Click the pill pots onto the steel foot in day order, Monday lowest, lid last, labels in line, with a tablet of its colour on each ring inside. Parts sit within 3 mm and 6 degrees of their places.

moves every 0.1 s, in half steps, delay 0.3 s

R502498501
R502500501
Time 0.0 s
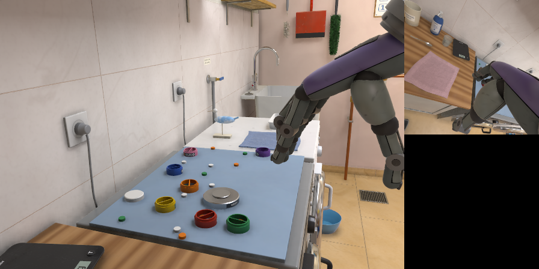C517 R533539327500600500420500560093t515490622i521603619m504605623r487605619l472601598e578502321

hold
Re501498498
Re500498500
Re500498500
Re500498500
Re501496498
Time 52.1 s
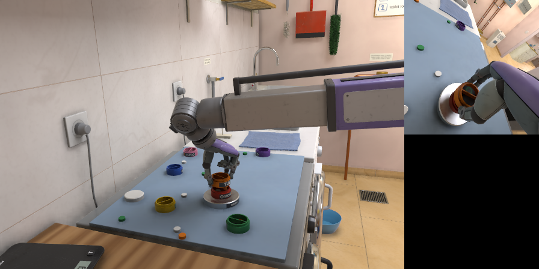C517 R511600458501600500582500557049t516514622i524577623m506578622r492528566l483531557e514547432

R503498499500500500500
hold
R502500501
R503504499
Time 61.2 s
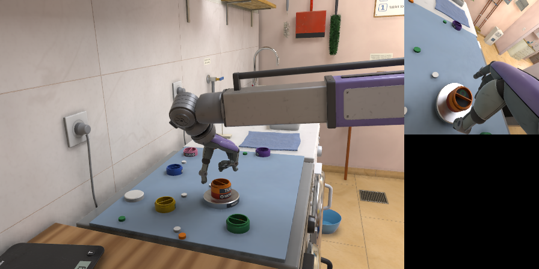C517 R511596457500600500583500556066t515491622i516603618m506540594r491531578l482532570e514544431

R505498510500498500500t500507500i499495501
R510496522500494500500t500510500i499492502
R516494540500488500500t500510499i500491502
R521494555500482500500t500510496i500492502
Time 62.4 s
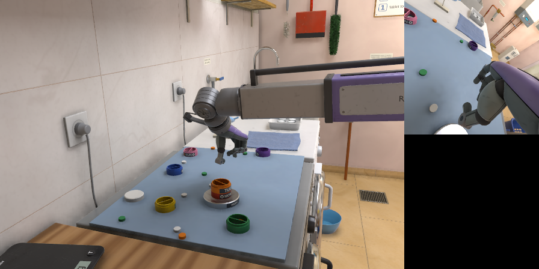C517 R520597486500600500561500579022t516520606i516577606m506536587r491531578l482532570e529545450

R528518578502474501500t500502500i500495500
R528518578502474501500t500503500i500496500
R528516578502474501500t500499499i500499499
R528518578502476501500t500504498i501494497m500500498r500499498l501500499
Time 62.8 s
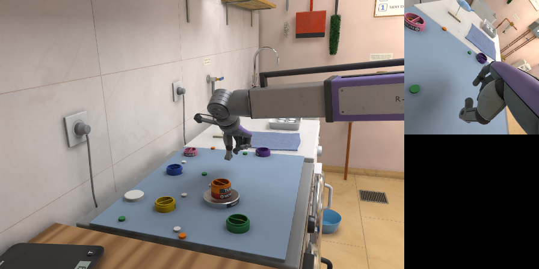C517 R525602502500600499545500589012t517526604i517569606m506536587r491531578l482532570e537548462

R528518578502476501500t500499500i500499500m500501500r500500499l501501501
R526518577502474501500t500500501i500499500l501501501
R527518575502474501500t500500501i499502501
R526518577502474501500i500501500l500500501
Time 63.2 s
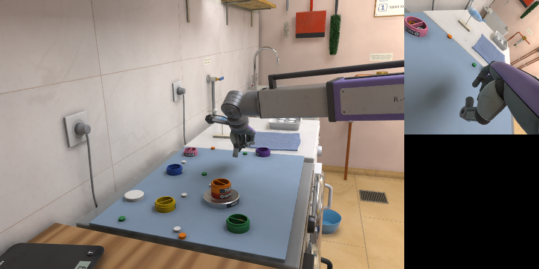C517 R531606519500600500528500596007t517528603i518565604m506536586r491531578l482532570e546552476

R528518578500474500500
R527516575500476500500
R522516567502478501500
R520512556502482501500
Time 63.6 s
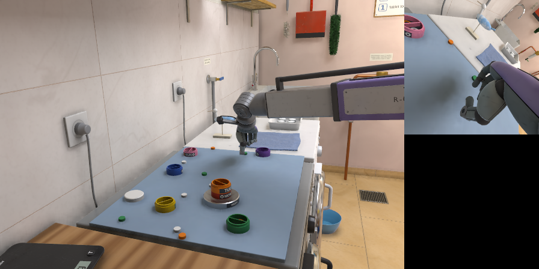C517 R536610535501600500508500600009t517528604i518567605m506537587r491532578l482532571e555555490

R516508540502488501500
R510504522502492501500
R505500510
hold
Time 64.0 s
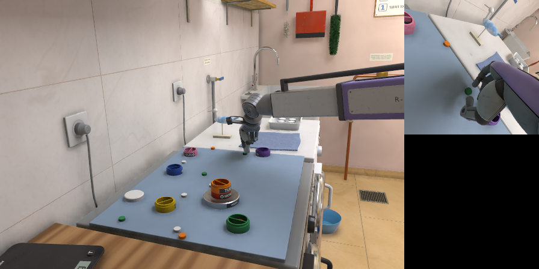C517 R540613548501600500495500600009t517528604i518567605m506537587r491532578l482532571e561558501

R501498498
hold
hold
hold
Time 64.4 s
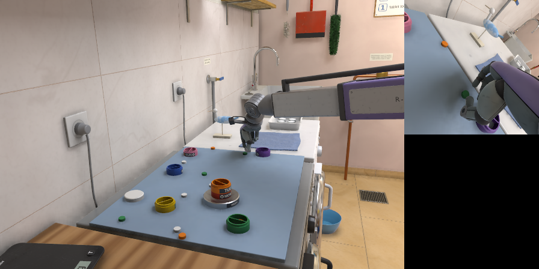C517 R541613549500600500493500600009t517528604i518567605m506537587r491532578l482532571e562558502

R501498498
hold
R501498498
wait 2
R500506500499500502500
R500514500
R502522501
R503522499
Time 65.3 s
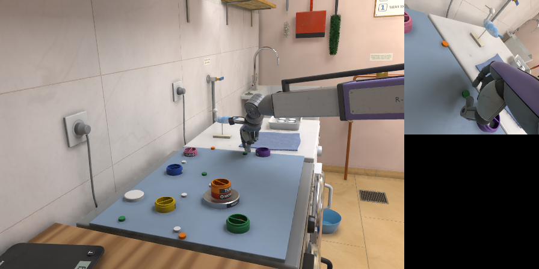C517 R541613549500600500493500600009t517528604i518567605m506537587r491532578l482532571e562559502

R501516498
R501508498
R501504498
R501504498498500499500
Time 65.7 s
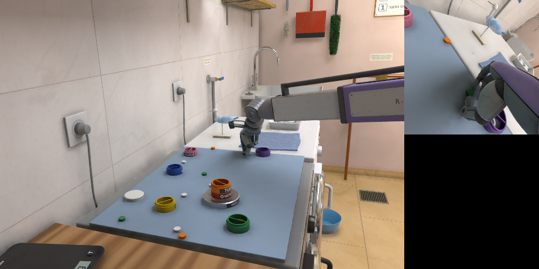C517 R541618549500600500493500600009t517528604i518567605m506537587r491532578l482532571e562563502

Ri499501502
hold
Rt500502500i499500502
Rt500505500i500497501
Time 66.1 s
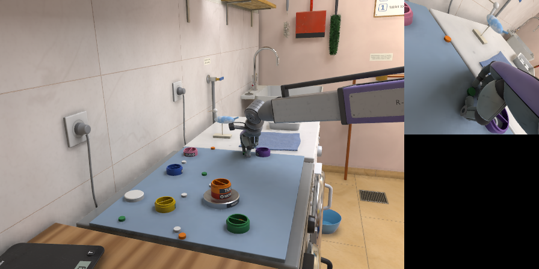C517 R541618549500600500493500600009t517528604i518567604m506537587r491532578l482532571e562563502

Ri500496500
R501504498
Rt500502500i500496500
hold
Rt500502500i500496500
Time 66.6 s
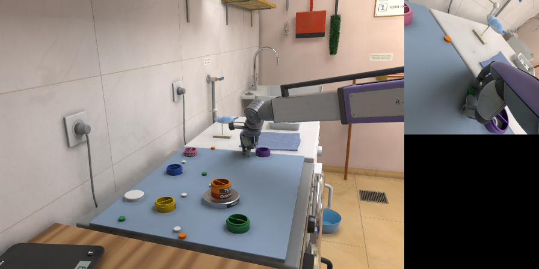C517 R541618549500600500493500600004t517532604i518566604m506537587r491532578l482532571e562563503

hold
Rt500499499i500499500l501500500
Ri500498500m500498497r500499497l501500497
Rt500500499i500497499m500498496r500499496l501499497
R502498497m500498496r500499496l501499496
R501492494m500498496r500499496l501500497
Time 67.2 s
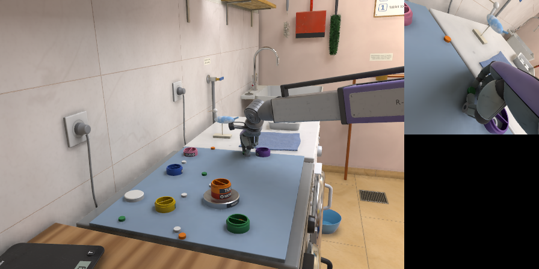C517 R541618549500600500493500600002t517533604i518565604m506536586r491531578l482532570e562563503

R496480484500496500500t500502500i500498500m500499496r500499496l501500497
R491472469500494500500r500499496
R485472447500488500500m500500498
R481474428500484500500t501503498
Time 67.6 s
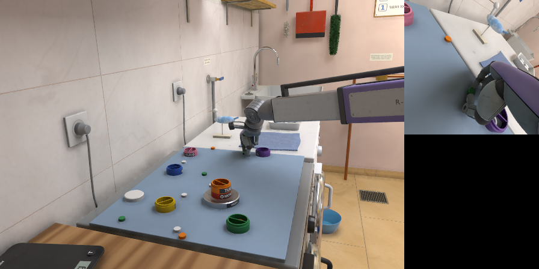C517 R540616548500600500492500600000t517533604i518563604m506534581r492530573l482531565e562561501

R475478410499482502500
R471480401499480502500t501503499
R472482396500478500500
R471482398498478499500
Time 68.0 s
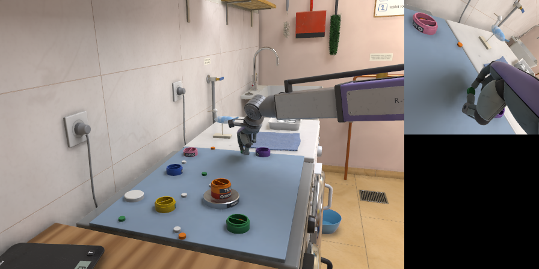C517 R536611533500600500482500598000t518534603i518563605m506534579r492529571l482531564e561557488

R471482398497478501500
R471482398499478502500
R471482398499478502500
R469482397499478502500
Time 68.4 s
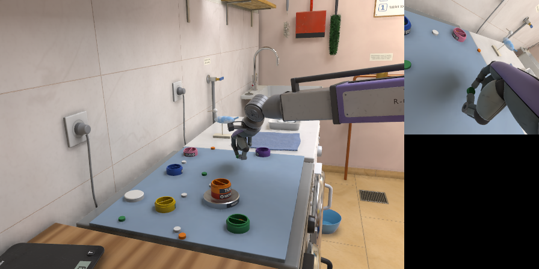C517 R529608511500600500466500594000t518534604i518563605m506534579r492529571l482531564e561553470

R471482398498478499500
R471484398498478499500
R471484398497478501500
R472486399499478502500
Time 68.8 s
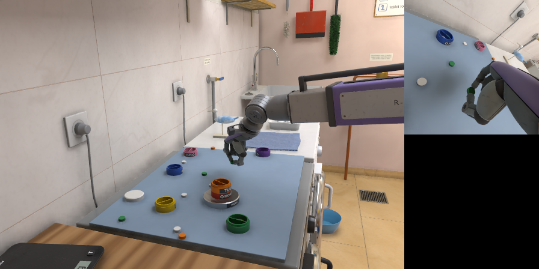C517 R522604489500600500451500587000t518534604i518563605m506534579r492529571l482531564e560550452

R473488409499480502500
R477492423497482501500
R484496446497488501500
R492498467499492502500
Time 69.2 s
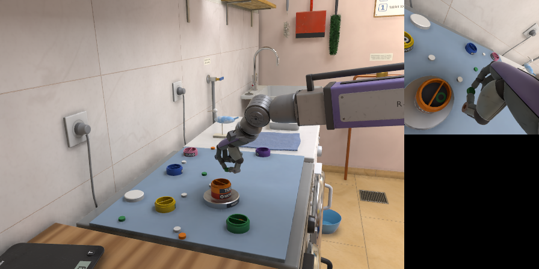C517 R516601468500600500438500579000t518534604i518563605m506534579r492529571l482531564e558548437

R498498485
hold
R502500501498500499500t499502499i500497499
hold
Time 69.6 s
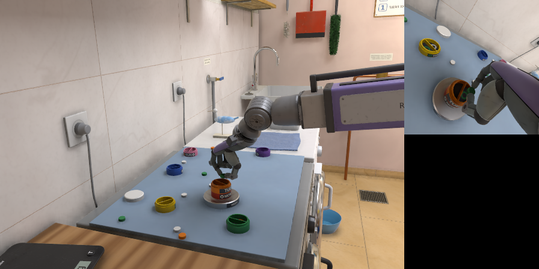C517 R514601459500600500433500574000t518534604i518563605m506534579r492529571l482531564e558547431

hold
hold
hold
R501498503
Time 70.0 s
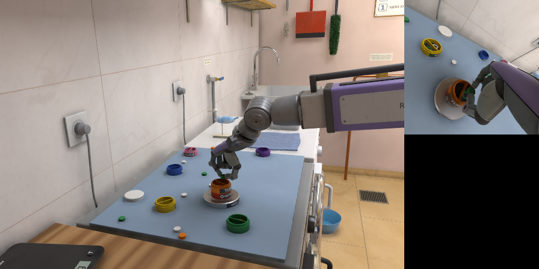C517 R514601459500600499433501574000t517534604i518563605m506534579r492529571l482531564e558547431

R502498504
hold
hold
hold
R502502501502500501500
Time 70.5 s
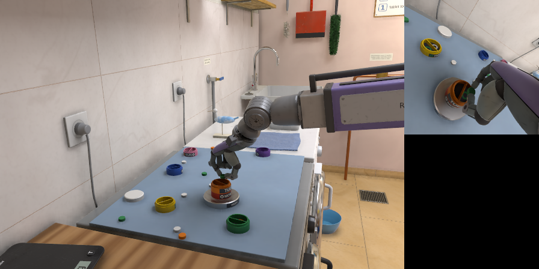C517 R514601459500600499433501574000t517534604i518563605m506534579r492529571l482531564e558547432

R502506501
R502508501
R503508502
R503508502
hold
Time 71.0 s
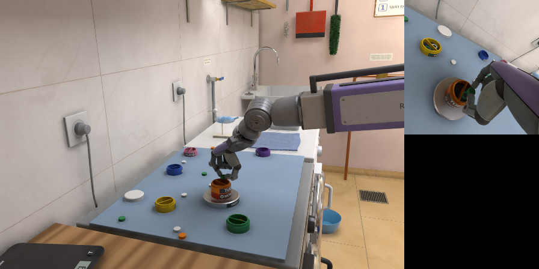C517 R514602460500600500433500574000t517534604i518563605m506534579r492529571l482531564e558548431

R503502499
hold
hold
hold
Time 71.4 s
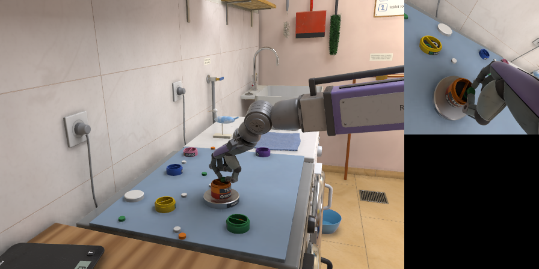C517 R514604460500600500433500574000t517534604i518563605m506534579r492529571l482531564e558549431

Rt500501499i500499499r500500499
Rt500499500i500499500r500499500
Ri500501500r499500500
R502498501t500499500r500500499
Rt500499500i500502500r500500499
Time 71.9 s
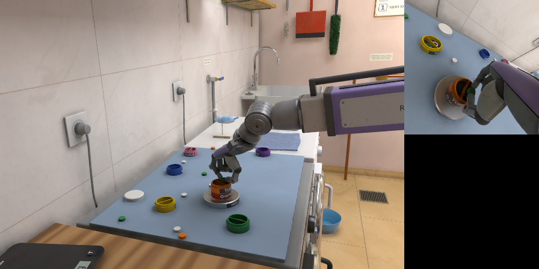C517 R514604460500600500433500574000t517534604i518563605m506534579r492529571l482531564e558550431

Rt500498500
R502494501
R502488501m500501503r500501503l500500502
R502478501l500500504
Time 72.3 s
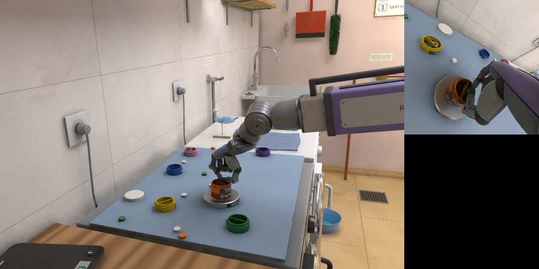C517 R514604460500600500433500574002t517532604i518564605m506534579r492529571l482531564e558549431

R502470501t501500500m500501503r500501503l500501506
R502470501m500501503r500501503
R503474499m500501503r499501503
R503484499m500501503l500501502
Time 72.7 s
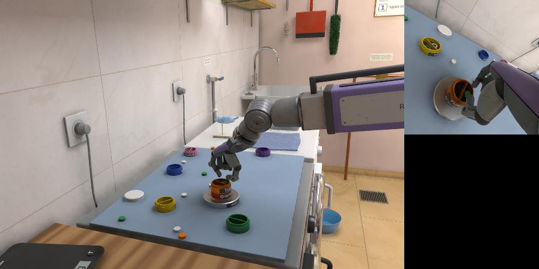C517 R514601460500600500433500574004t517531604i518565605m506535581r492530574l482531566e558546431

Rm500501503
hold
R502498501
hold
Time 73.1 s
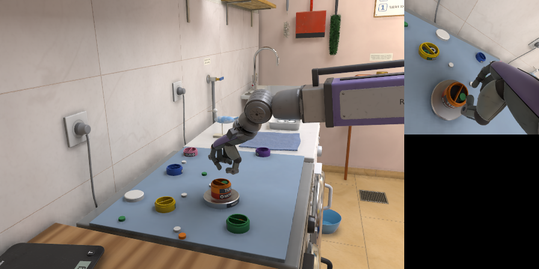C517 R514596460500600500433500574005t518531604i518565605m506536585r491531578l482532570e558543431

Rt500499501i500501502m500501501
Rt500493507i499510510m499505508
Rt500479516i499523515m498525529
Rt500468516i503531511m499545534
Rt499469510i504525504m501553525
Rt498479503i506515500m501542510
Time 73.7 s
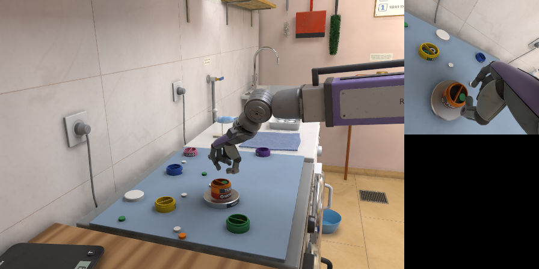C517 R514596460500600500433500574022t518523612i517576616m505543598r491531578l481532570e558543431

Ri504507499m501527501
Rt498496499
hold
R496496500500498500500t499503500i500497501m500496500
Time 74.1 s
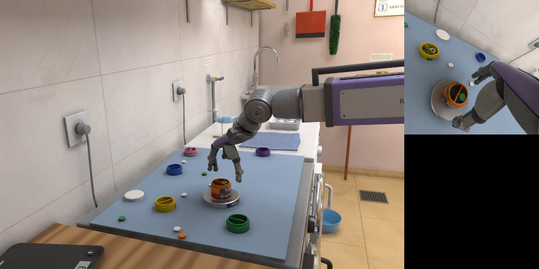C517 R514596460500600500433500574093t516492622i523602619m506599624r491531578l481532570e558543431

R486496496500496500500t500507500i500494502m500491500
R467494492500490500500t500510500i500491502m500488500
R444492487500482500500t500510500i500490503m500489500
R426496483500476500500t500510500i500491502m500496500
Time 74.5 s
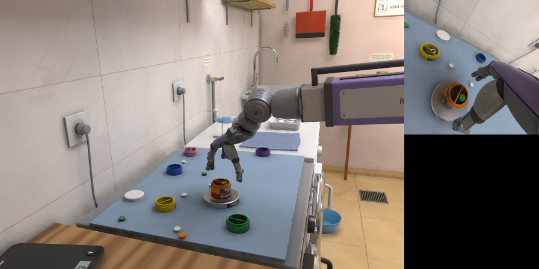C517 R512596459500600500432500573092t515494622i524601620m506600623r491531578l481532570e557543431

R412504479499474502500t500505500i500494501m500496500
R406514478499472502500t500503500m500497500
R407526476499472502500t500502500
R413532478501472503500t500503500i500497500m500498500
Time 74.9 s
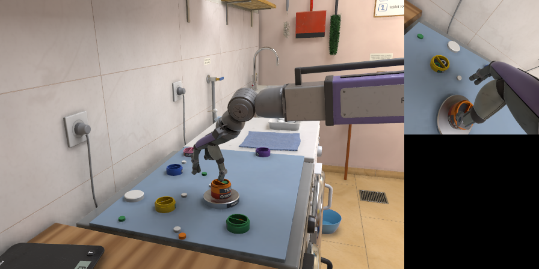C517 R497596455500600500421500562070t515505622i524589623m506591623r491531578l481532570e544543432

R423532481501476503500t500511500i500493501m500493500r500499496l501500498
R442524488499482502500t499500500i500501500m501500500r501500500l501500501
R463518492499488502500t500497500i500503500
R483510494499492502500t500495500m500503500r500500501
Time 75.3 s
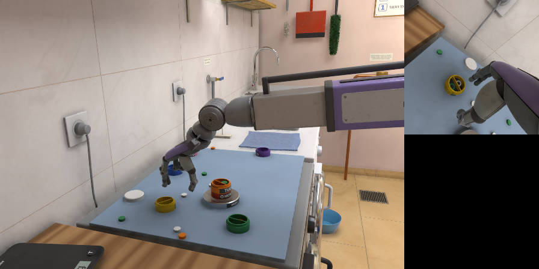C517 R478602451500600501411500545061t515510622i524585623m506586623r491531578l482532570e528549433

R495502497i500501500
Rl500501500
hold
hold
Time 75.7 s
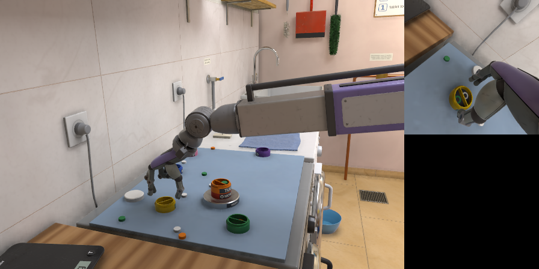C517 R472605449500600500408500539065t515508622i524588623m506587623r491531578l482532571e523551434

hold
R503504502
R503512502
R503518502
R502522501501500498500
R502522501
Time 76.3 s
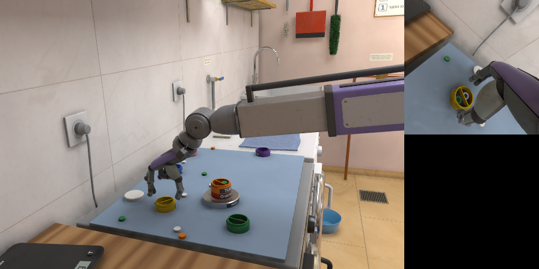C517 R472607450500600500408500539065t515507622i524588623m506588623r491531578l482532570e523553434

R503518499
R503510499
R502504501
R503502502
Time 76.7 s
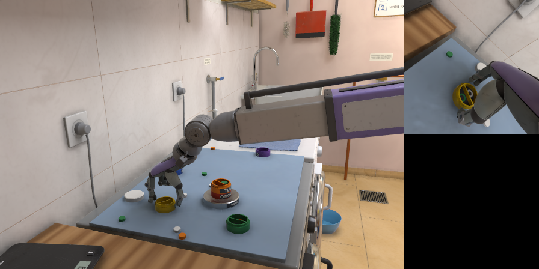C517 R472612450501600500408500539065t515507622i524588623m506588623r491531578l482532570e522557434

hold
hold
hold
Rt500504500m500497500
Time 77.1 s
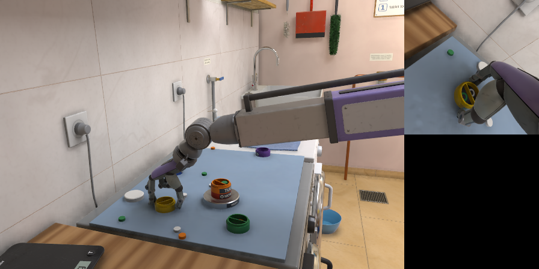C517 R472613450500600500408500539065t515507622i524588623m506588623r491531578l482532570e522558434

Rt500505500i500498500m500495500
Rm500495500
Rt500503500i500497500m500495500
Ri500496500m500495500
Ri500496500m500495500
Rt500499500i500497500m500499500
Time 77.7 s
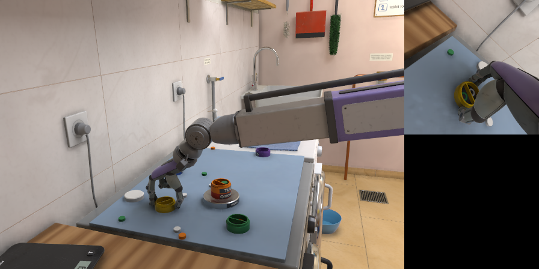C517 R472613450500600500408500539057t515512622i524585623m506582623r491531578l482532570e522558434

Rt500498500i500497500
Ri500497500
Ri500497500
Ri500497500
Ri500497500
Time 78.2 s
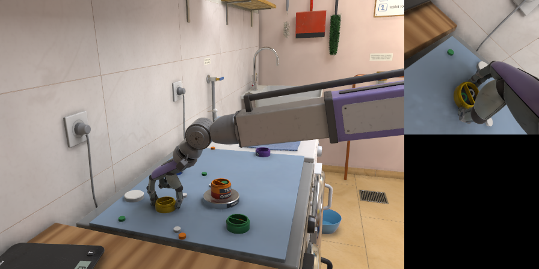C517 R472613450500600500408500539055t515510622i524580623m506580623r491531578l482532570e522558434

Rt500502500i500501500m500499500
Rt500511499i500497500m500494499r500500498l501500499
Rt501520497i499492500m500490498r500499496l501499496
Rt501524495i499487499m500488497r500499496l502499496
R502494501r500499496l502499496
R502490501i499487498m500488497r500499496l502500496
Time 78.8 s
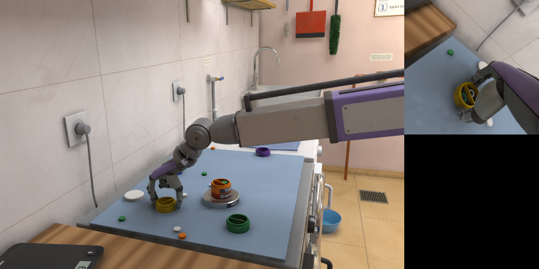C517 R472613450500600500408500539051t515513622i524579623m506578623r491531578l482532570e522558434

R504482500500504500500t502522495r500499496l501499496
R509474501499508502500r500499496l501499496
R517468503499514502500r500499496l501499496
R525468506500522500500r500499496
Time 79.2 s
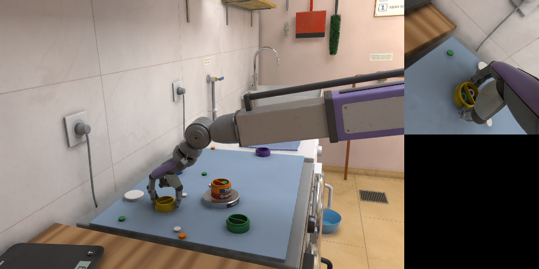C517 R472611450501600500408500539049t515514622i524578623m506577623r492530573l483531564e522556434

R531472507500528500500r500499496l500500498
R535474507500534500500r500500496l500501498
R537474508501536498500
R537476508501536498500r500500496
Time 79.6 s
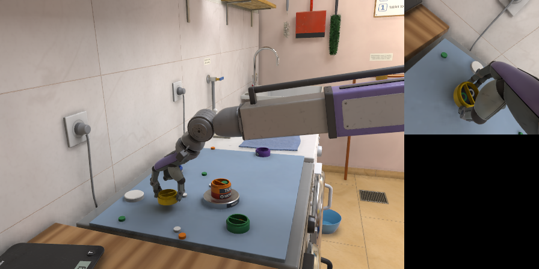C517 R476605450500600500414500551049t515514622i524578623m506577623r492529569l484530559e526551431

R539476509500536500500
R540476508500536500500
R538476507501536498500
R537476508501536498500
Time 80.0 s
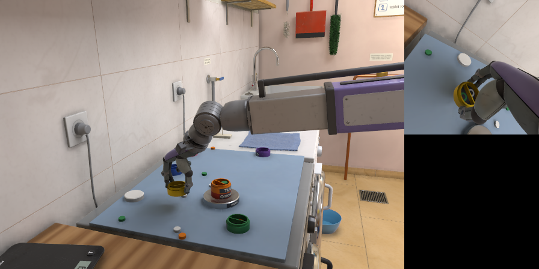C517 R483601452500600500430500572049t515514622i524578623m506577623r492529565l483531557e530547427

R537478508500536500500
R537482508500536500500
R537486508501536498500
R537490508501536498500
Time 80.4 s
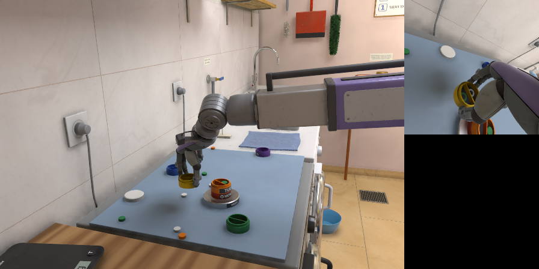C517 R491596454500600500452500588049t515514622i524578623m506577623r492528565l483531557e532543424

R538496507500538500500
R538502507500536500500
R537504508499536497500
R539504509499536497500
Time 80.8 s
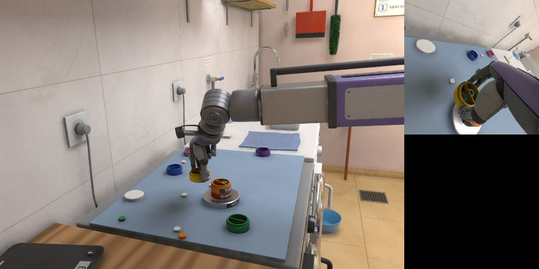C517 R499593455500600500478500597049t515514622i524578623m506577623r492528565l483531557e533541422

R535504507500534500500
R531504507500530500500
R525502506501524498500
R519502504501516498500
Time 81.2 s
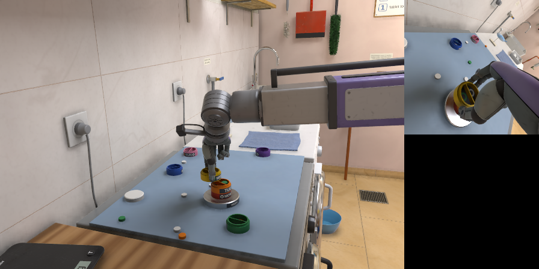C517 R506595457500600500505500600049t515514622i524578623m506577623r492528565l483531557e533542422

R511500502498510499500
R506498501498504499500
R503498502
hold
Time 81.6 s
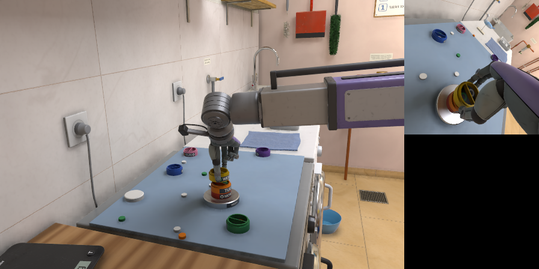C517 R511595458501600500520500598049t515514622i524578623m506577623r492528565l483531557e533543423

hold
R503502499
R503506499502498501500
R503510499
R504512500503498499500
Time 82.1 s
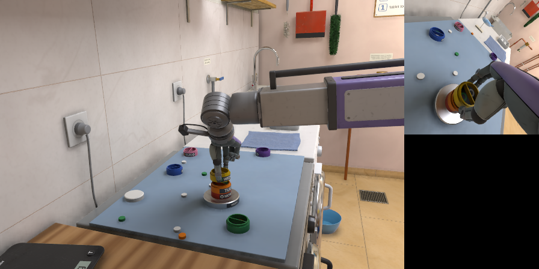C517 R511596458501600500521500598049t515514622i524578623m506577623r492528565l483531557e533543423

R504512500t503522495i498487499
R503510499
R502506501
R502508501
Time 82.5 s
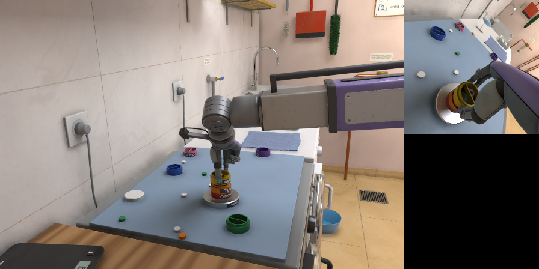C517 R511598458501600501520498598049t515514622i524578623m506577623r492528565l483531557e533546422

hold
hold
hold
R502506501t501526494i498483498m500485496r500501498
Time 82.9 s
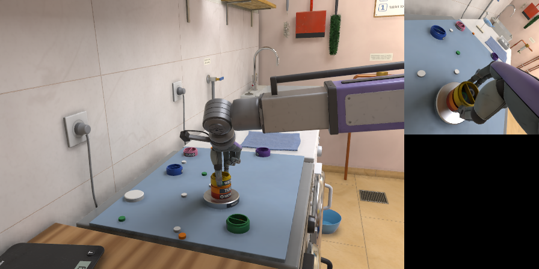C517 R511599457501600501520499598049t517515622i524579623m506578623r492528565l483531557e533546422

R502508501t503539487i497476496m500478493
R500510500t503540485i497475495
R500514500t503542484i498473495m500476492
R502518501
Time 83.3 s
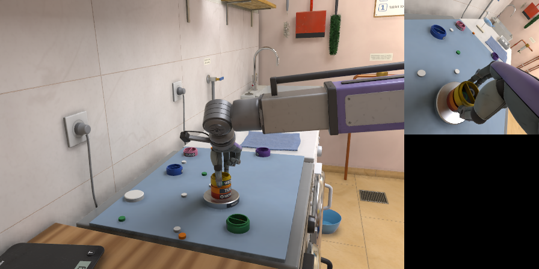C517 R511599458501600501520499598049t517515622i524579623m506578623r492529565l483531557e533547422

R502518501
R502520501t503544483i497475495
R502522501t503544482i497477495
R501522503
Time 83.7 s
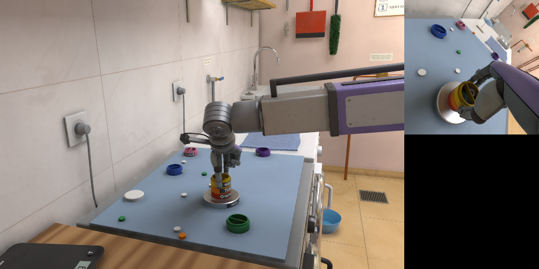C517 R511601457501600502520498598048t516514623i525578623m506577622r492529564l483531557e533548422

R501522503
hold
hold
hold
